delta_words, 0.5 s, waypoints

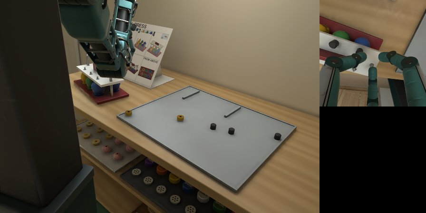R -153 304 987, 0 100 -1, 47 -1 -89, 27, tips 0 -22 153, 19 11 152, -19 11 153. Base. Camera 468, 2 47 88, 100 -3 0

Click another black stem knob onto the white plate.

R right 159 down 27 near 114 cw 24 open 1t500500500i501500500m499500500 B500500500
